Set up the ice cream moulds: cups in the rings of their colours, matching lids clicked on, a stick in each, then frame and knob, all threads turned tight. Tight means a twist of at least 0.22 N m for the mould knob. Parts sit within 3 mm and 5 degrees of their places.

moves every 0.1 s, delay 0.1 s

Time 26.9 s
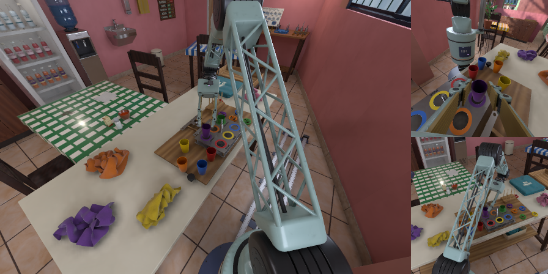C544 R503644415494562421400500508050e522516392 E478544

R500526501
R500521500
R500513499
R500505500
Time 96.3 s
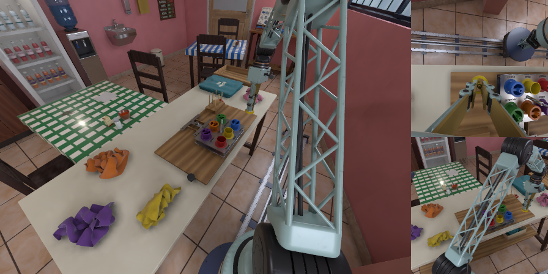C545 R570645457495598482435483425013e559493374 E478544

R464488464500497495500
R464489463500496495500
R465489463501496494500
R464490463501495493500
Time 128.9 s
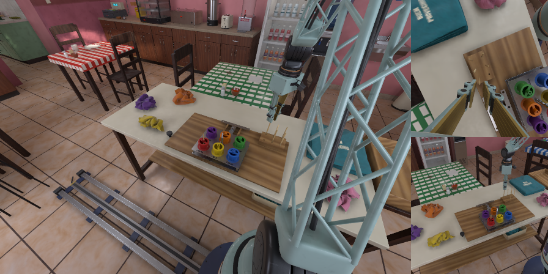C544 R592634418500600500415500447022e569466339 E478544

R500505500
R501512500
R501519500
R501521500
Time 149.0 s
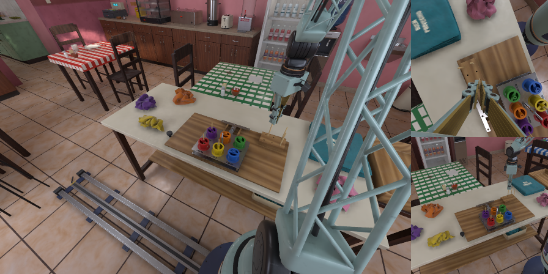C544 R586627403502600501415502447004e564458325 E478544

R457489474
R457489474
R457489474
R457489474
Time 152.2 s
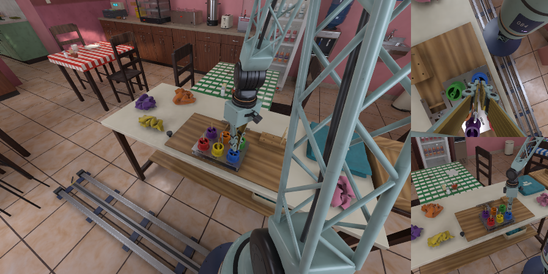C544 R536642373500600500415500447004e540454318 E478544

hold
hold
hold
hold
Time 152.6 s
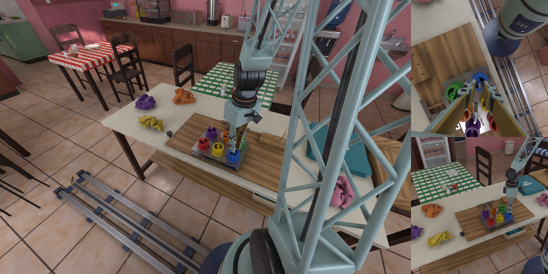C544 R536642373500600499415500447022e540454318 E478544

R500498500
R500492500
R501483500
R506469502
R514462505
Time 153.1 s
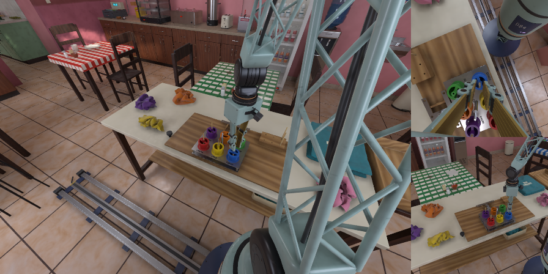C544 R537637373500600499415500447022e542451310 E478544

R530473510500500500500
R545491516
R552502519
R553504518
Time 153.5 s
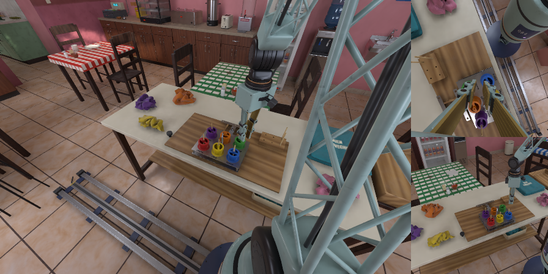C545 R552627378499600500416499447022e549450307 E478544

R554504518
R554504518
R553504518
R553504518
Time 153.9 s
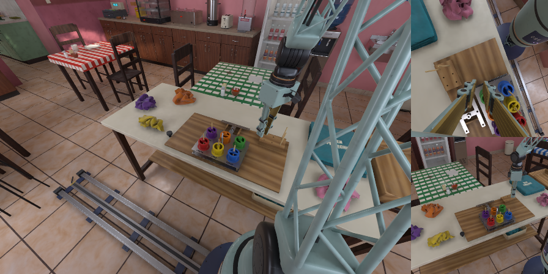C544 R575629386497600499415497447022e560453315 E478544

R554504518
R553504517501500497500
R547506516
R539508513
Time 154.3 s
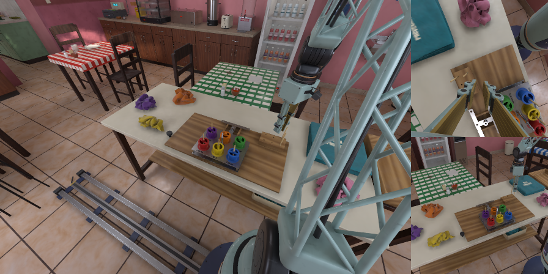C545 R598630394497600499416497447022e572458323 E478544

R525511509
R511511503
R503507501
hold
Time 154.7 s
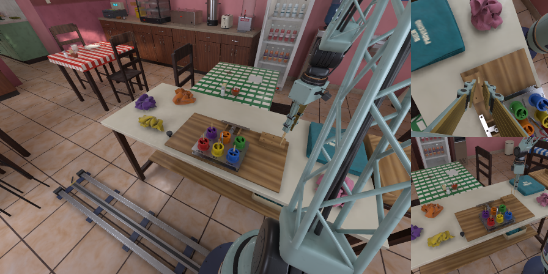C545 R607634397498600499415498447022e576461327 E478544

hold
hold
hold
R500506500
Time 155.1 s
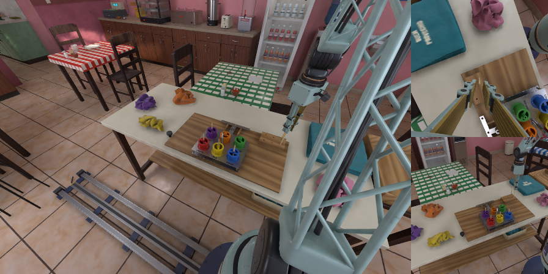C544 R607634397500600500416500446022e576461327 E478544

R500512500
R500518501
R500520501
R500517501
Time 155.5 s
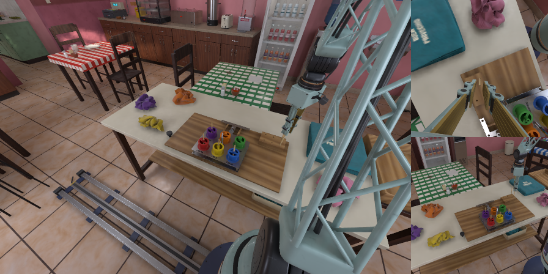C544 R607640397500600500415500447022e578464332 E478544

R500511500
R500505500
hold
hold
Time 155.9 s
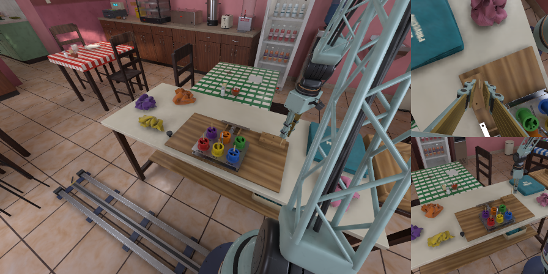C545 R607645397500600500415500447022e579465334 E478544

R500499500501500500478
hold
hold
hold
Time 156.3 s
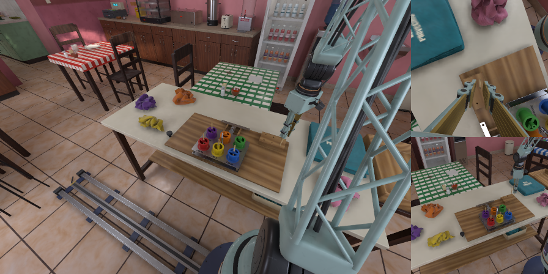C544 R607644397500600501415500447018e579465333 E478544

hold
hold
R500499500
R500494500
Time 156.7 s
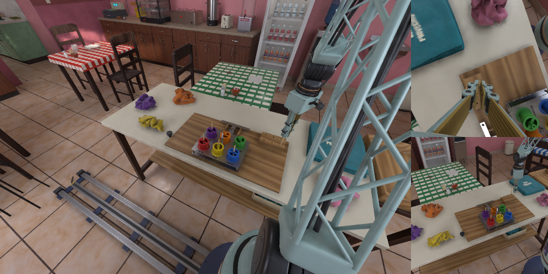C544 R607644397500600501415500447004e578465333 E478544

R499486500
R496474500
R489466501499500500500
R474470503
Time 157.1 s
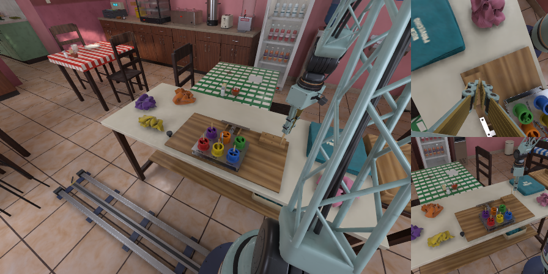C544 R604634397500600501415501447004e574460326 E478544

R459480505
R451487505
R450488505
R450489505
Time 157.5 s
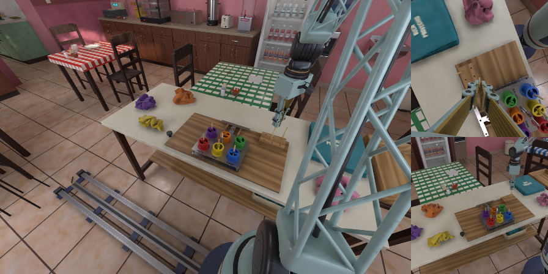C544 R585626400502600500415502447004e562456321 E478544

R450489505
R450489505
R450489506
R450490506
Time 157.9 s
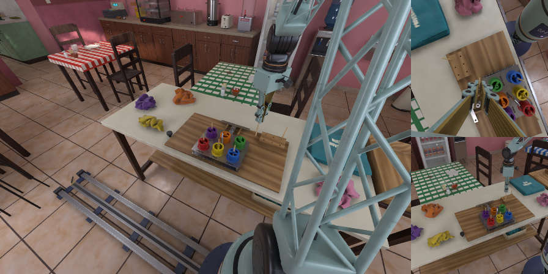C544 R566622401502600500415502447004e554454319 E478544

R450490505
R449491505
R450492505
R456495505
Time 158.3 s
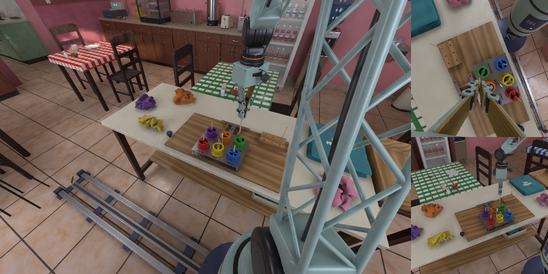C544 R541617404502600500415502447004e542453316 E478544

R464498504
R477503503
R489506501
R496505500
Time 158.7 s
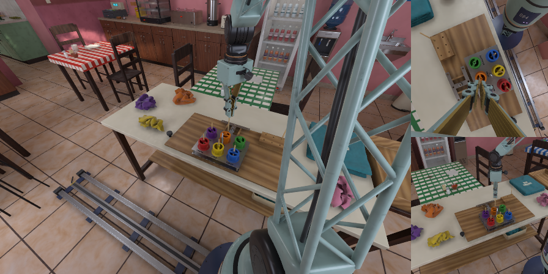C545 R530617405501600500416501447004e538454318 E478544

hold
hold
R500500501
hold
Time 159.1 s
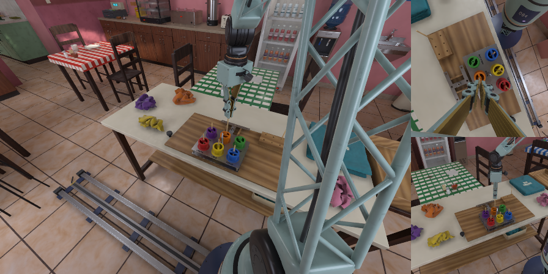C544 R530618405500600500415500447004e539454318 E478544

hold
hold
R499505500501500500500
R498511500
R499515501501500500500
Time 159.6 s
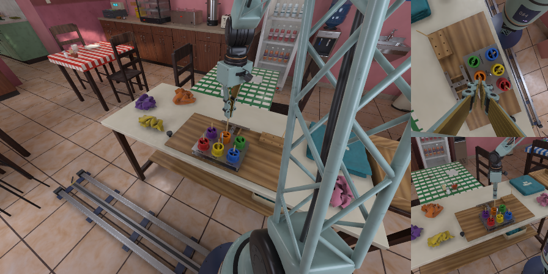C544 R529619405500600501415500447004e538454320 E478544

R500518500
R500527499
R500540500
R500543500
